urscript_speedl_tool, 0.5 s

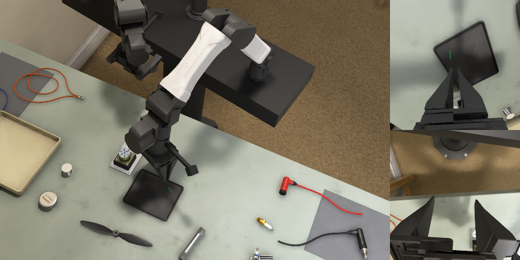R -67 1115 993, 3 100 3, 83 -1 -56, 75. L 11 1171 638, -6 99 -14, -71 -14 -69, 10. Camera 1225, 6 82 56, 100 -8 0

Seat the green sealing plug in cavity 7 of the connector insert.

speedl(in_tool([0.000, 0.000, 0.000, 0.00, 0.00, 0.00]), a=5) # right
rq_move(0) # right
speedl(in_tool([0.016, -0.012, 0.039, 0.22, -0.01, 0.19]), a=5) # left
rq_move(221) # left
